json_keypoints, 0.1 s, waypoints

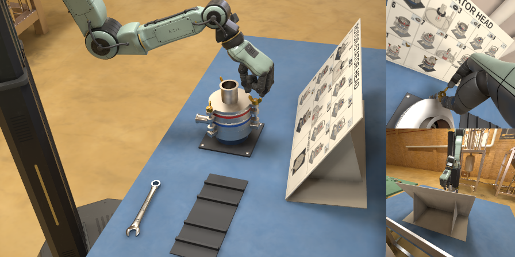R 561 -265 196, -7 6 -100, 69 -72 -9, 12, tips 21 34 148, 21 78 150, 8 53 90, -13 48 80. Base. Camera 60 -1491 1110, 19 76 -62, 95 -31 -9
{"arm": {"points": [570.1, -272.1, 315.7, 550.3, -253.6, 197.7, 572.5, -276.8, 194.8], "thumb": [20.5, 34.1, 148.3], "index": [20.5, 78.4, 149.8], "middle": [8.3, 52.5, 90.0], "ring": [-13.4, 48.4, 79.6]}, "base": [0.0, 0.0, 0.000]}

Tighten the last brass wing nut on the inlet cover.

{"arm": {"points": [570.9, -270.3, 315.5, 551.1, -251.8, 197.5, 573.0, -274.8, 194.5], "thumb": [20.6, 34.1, 148.5], "middle": [8.2, 52.6, 90.0], "ring": [-13.4, 48.4, 79.7]}, "base": [0.3, 0.0, 0.000]}
